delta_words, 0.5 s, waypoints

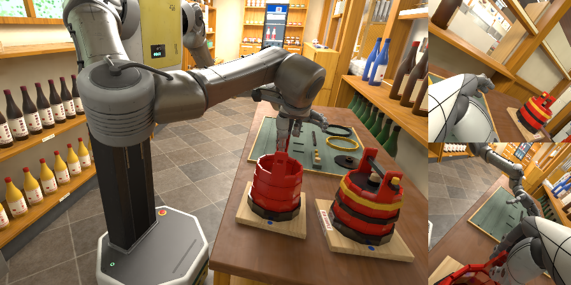R 197 296 611, 1 100 0, 32 0 95, 6, tips 16 38 134, 26 60 136, 7 61 136, -11 47 60. L 346 333 888, -29 26 -92, -94 8 32, 104, tips 6 30 123, 25 -133 120, 6 -135 119, -12 -133 118. Base. Camera 1267, 2 43 90, 100 -4 0

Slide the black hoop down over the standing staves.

R left 2 up 57 near 5 tipaway 2 cw 2 tipleft 1 open 15t499493500i500509500m500508500r500497509 L right 100 down 21 away 92 tipaway 24 cw 9 tipright 15t500498501i500503503m500502502r500500500 B500500500
